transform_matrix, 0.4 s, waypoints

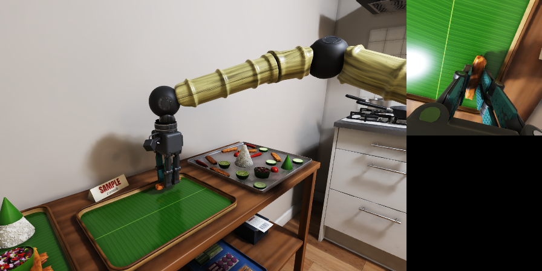R 897 -119 894, 0 -1 -100, 96 -28 0, 21. Camera 490 369 1195, 49 -83 -26, -86 -50 0
matrix: 0.282 0.959 0.002 0.897 0.959 -0.282 -0.008 -0.119 -0.007 0.004 -1.000 0.894; gripper: 0.021

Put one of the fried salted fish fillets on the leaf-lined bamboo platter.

matrix: 0.283 0.959 0.003 0.897 0.959 -0.283 -0.006 -0.118 -0.005 0.005 -1.000 0.876; gripper: 0.018
